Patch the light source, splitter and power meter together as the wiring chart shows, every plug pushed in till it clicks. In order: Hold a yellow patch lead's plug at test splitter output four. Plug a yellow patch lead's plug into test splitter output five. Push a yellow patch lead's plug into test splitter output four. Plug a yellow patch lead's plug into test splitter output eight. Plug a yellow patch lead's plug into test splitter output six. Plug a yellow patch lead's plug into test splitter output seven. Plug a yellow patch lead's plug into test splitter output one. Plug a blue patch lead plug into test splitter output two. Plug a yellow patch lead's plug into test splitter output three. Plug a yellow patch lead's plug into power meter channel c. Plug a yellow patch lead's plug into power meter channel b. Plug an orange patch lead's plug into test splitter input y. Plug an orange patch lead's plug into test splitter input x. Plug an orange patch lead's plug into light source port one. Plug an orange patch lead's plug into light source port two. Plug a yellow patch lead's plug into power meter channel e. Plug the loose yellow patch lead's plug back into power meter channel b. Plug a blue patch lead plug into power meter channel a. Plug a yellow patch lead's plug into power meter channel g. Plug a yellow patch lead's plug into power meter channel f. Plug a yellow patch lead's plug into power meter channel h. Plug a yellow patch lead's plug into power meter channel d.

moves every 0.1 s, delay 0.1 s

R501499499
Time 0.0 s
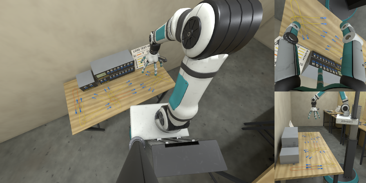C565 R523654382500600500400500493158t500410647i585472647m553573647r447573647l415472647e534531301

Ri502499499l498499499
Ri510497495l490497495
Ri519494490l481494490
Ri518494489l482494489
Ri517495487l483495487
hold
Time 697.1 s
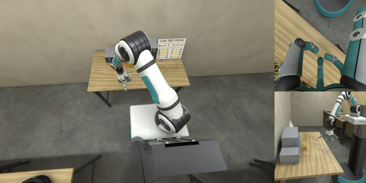C565 R465705374523597494406524524024t500480633i613463629m511516633r489516633l387463629e492565328

R497503488499501497500
hold
hold
hold
hold
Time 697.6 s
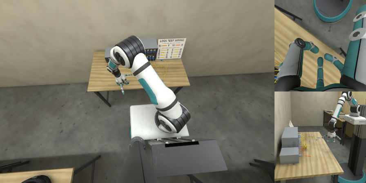C565 R463707369530595491409531528024t500480633i613463629m511516633r489516633l387463629e488568327

hold
R500500499
hold
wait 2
B502497500
B506491500
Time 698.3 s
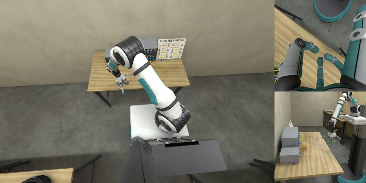C565 R463708369529595491409531528024t500480633i613463629m511516633r489516633l387463629e488568327

B512482500
B518472500
B524464500
B529457500
B532451500
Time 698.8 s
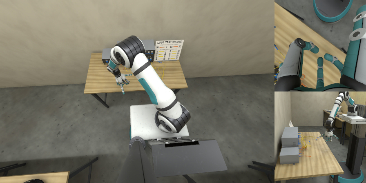C565 R464708369530595491409531528024t500480633i613463629m511516633r489516633l387463629e489568328

B534448501
B536446500
B537445500
B536445500
B534448500
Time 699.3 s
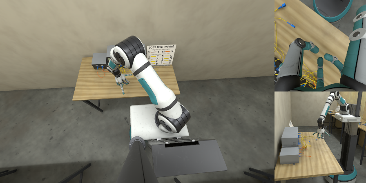C565 R463708369529595491409531528024t500480633i613463629m511516633r489516633l387463629e488568327

B532452500
B528458500
B523465500
B518474500
B512482500
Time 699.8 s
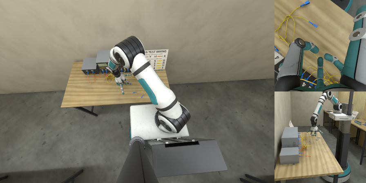C565 R462708368529595491409531528024t500480633i613463629m511516633r489516633l387463629e487568326

B506491500
hold
hold
hold
hold
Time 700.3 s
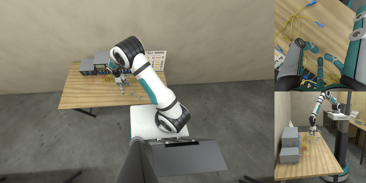C565 R462708368530595491409531528024t500480633i613463629m511516633r489516633l387463629e487568327

hold
hold
hold
R501516512500499500500
R502533526500498500500
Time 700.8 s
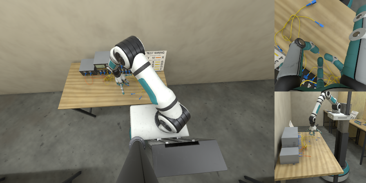C565 R463708369529595491409531528024t500480633i613463629m511516633r489516633l387463629e488568327

R503541531500498500500
R503536528500497500500
R502522516
R501506505
hold
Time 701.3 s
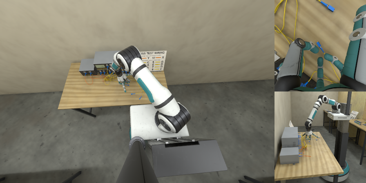C565 R464725382531595491408532524024t500480633i613463629m511516633r489516633l387463629e486587336

R501498499501500501500
hold
hold
R502508499500501500500
R503517499500502500500
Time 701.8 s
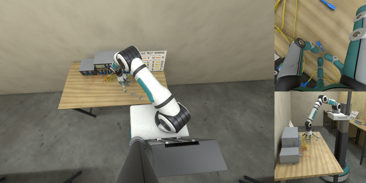C565 R464725382530595492408531524024t500480633i613463629m511516633r489516633l387463629e486587336

R503521500500503500500
R502519500501503500500
R502515499
R501509499
R501504499
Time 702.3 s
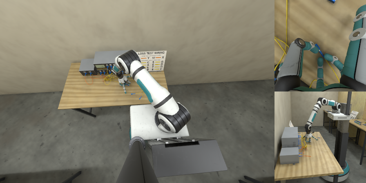C565 R464735382530595491409531528024t500480633i613463629m511516633r489516633l387463629e485595338

Rm500501500
hold
Rr499501500
Rt500502500m499500500r501499500
Rt500505500m497497500r503497500
Rt500505500m497497501
Rt500504500m497497500r503497500
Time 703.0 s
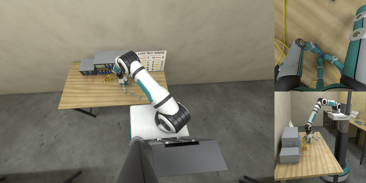C565 R464736383529595491409530528020t500483633i613463629m511514632r489514632l387463629e485596339

Rt500502499i499500501m499500499r501499499l501500501
Rt500504497i495502504m498498498r502497498l505501504
Ri494502505m498498498l506502505
Ri494502505l506502505
Ri494502505l506502505
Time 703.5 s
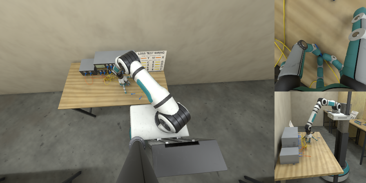C565 R464736383529595491409531528011t500488631i609465633m509511631r492511632l391464632e485596339

Ri494502505l506502505
Rt500502499i494502504l506502505
Ri494502504l506502504
R501498499i494502504m498498499l506502504
R501494499i493502504l505502503
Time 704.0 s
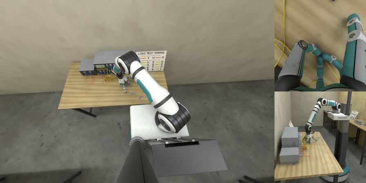C565 R464736382530595491409531528011t500488631i600467639m509511631r491511632l399467639e485596339

R501485499i493502504l505502503
R501468499l504502502
R501463499i496501502l504501502
R501477499i498501501
Ri500500499
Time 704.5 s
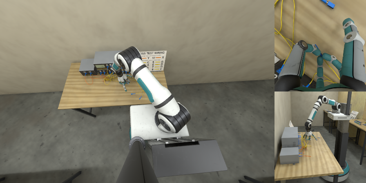C565 R464725382529595492409531528010t500488631i592470644m509511632r491511632l407470643e486587337

R501499500i502500499m498499499
Rl499500499
Rt500501500i503499499l498500499
Ri497501501l503501501
Ri495501502l506502502
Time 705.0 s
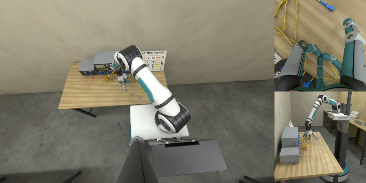C565 R464724382530595491409531528010t500488631i593470643m509511632r491511632l407470643e487586337

Rt500501499i486505506l514505506
Ri486505506l514505505
Ri485505505l515505505
Ri485505504l515504504
Ri485505503l515504503
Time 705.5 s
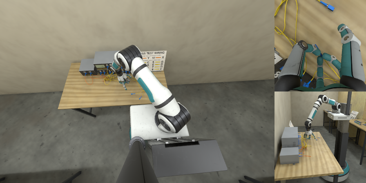C565 R464724382530595491409531528010t500488631i578475650m509511632r491511632l423475649e487586337

Ri485505502l515505502
Ri485505502l515505501
Ri485505501l515505501
hold
Ri485505499l515505499
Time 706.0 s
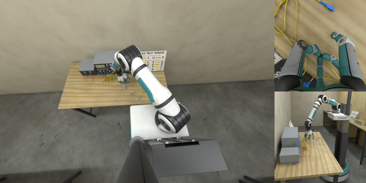C565 R464724382530595491409531528009t500490631i555482653m509510632r491510632l446482653e487586337

Ri485505498l515505498
Ri498500499l502501499
Ri485504497l514505497
Rl511504498
Ri488504498
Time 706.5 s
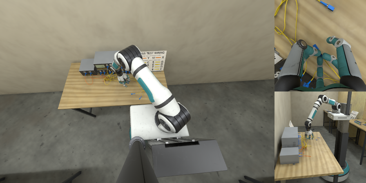C565 R464724382530595491409531528009t500490630i540487652m509510632r491510632l461487651e487586337

Ri490504498l509503499
Ri490504498l509503499
Ri490503497l509503498
Ri492502498l510503497
hold
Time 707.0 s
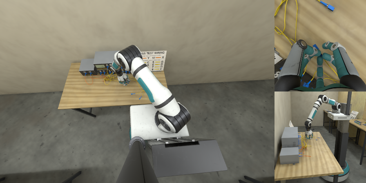C565 R464724382530595491409531528009t500490630i521493648m509510632r491510632l477493649e487586337

hold
Rt500495508i494502500l506502500
Rl506502500
Rt500496508i494502499l506502499
Rt500496507i495502499l506502499
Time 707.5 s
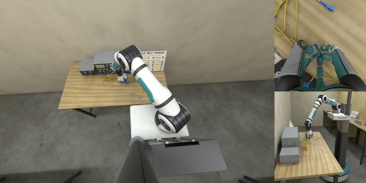C565 R464724382530595491409531528011t500486636i513496648m509510632r491510632l487496647e487586337

Rt500496506
Rt500493507i496501499l506501499
hold
hold
Rt500497500l502500498
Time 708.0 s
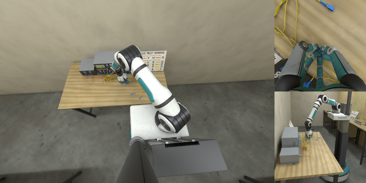C565 R464724382530595491409531528017t500478647i510497648m509510632r491510632l491497648e487586337

Rt500498499i495501498l503500497
Rt500499499i493501496
Ri491501495l506501496
Ri489503493m505506501r495506501l510502494
Ri487503492m504507502r496507502l513503492
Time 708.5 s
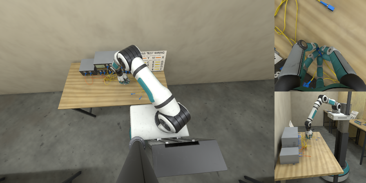C565 R464724382530595491409531528018t500475646i509497647m509510632r491510632l490497647e487586337

Rt500501500m506510506r494510506
Rm504507505r495508505l512501493
Rm503504504r497504504
Rt500499500m502502503r499502503
Rm501501503r499501503
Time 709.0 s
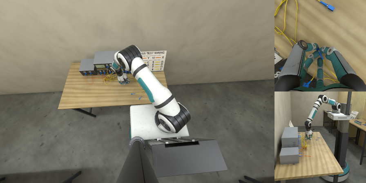C565 R464724382530595491409531528034t500476646i508499646m515520637r484521637l491499646e487586337

hold
hold
hold
Rt500509500m501501501r500500501
hold
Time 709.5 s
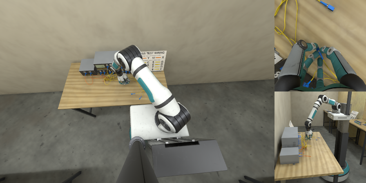C565 R464724382530595491409531528037t500476646i508499646m516521640r483522640l491499646e487586337

Rt500509500
Rt500509499
Rt500511497
Rt500511496i488499494l512499494
hold
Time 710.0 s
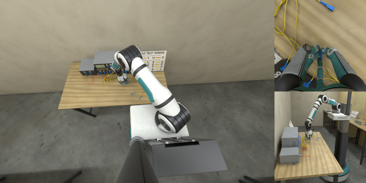C565 R464724382530595491409531528031t500485648i508501646m517522641r483522641l490501646e487586337

hold
hold
R503495494500495498500
R504491489502489495500
R504489487504482491500
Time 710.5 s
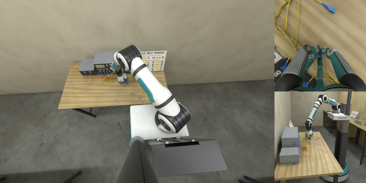C565 R465723381532594493408533523030t500487647i507502646m517522641r483522641l490501646e486585336

R505489487505476488500
R506487492506474488500
R506486497507474488500
R507485502507474488500
R507486505507474488500
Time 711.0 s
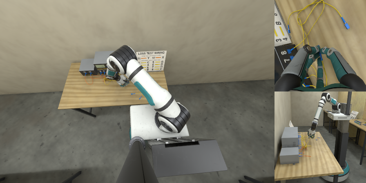C565 R468716378548585521415551487030t500487647i507502646m517522641r483522641l490501646e480578327

R506486508507473489500
R505487510506473489500
R506487511506473489500
R506487513506473489500
R506488515506473490500
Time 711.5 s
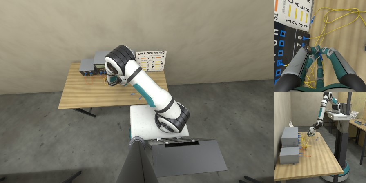C565 R471709385545571555443570457030t500487647i507502646m517522641r483522641l490501646e478574322

R506489517505472491500
R506489519504472491500
R506490520504473492500
R505491521504474494500
R504492522503475495500
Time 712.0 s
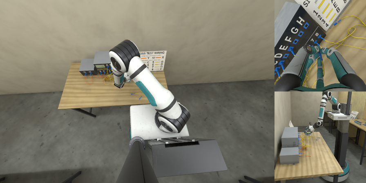C565 R473703396521560577482580443030t500487647i507502646m517522641r483522641l490501646e483570324

R504492522503476496500
R504493522503478497500
R504493520503484498500
R503493518503491500500
R502495511
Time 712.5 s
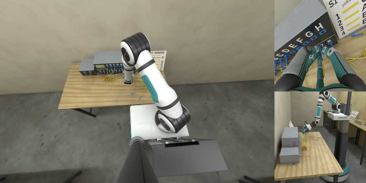C565 R473700409494555583509583446030t500487647i507502646m517522641r483522641l490501646e494568332

hold
hold
R501499499
R501499500
R500499503501499499500
R499499507502498497500
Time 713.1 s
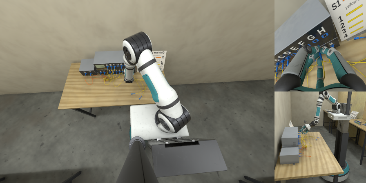C565 R473699410493554584509584446030t500487647i507502646m517522641r483522641l490501646e495568333

R499499509503498497500
R499499508503498497500
R500499506
R500499504
R501499504
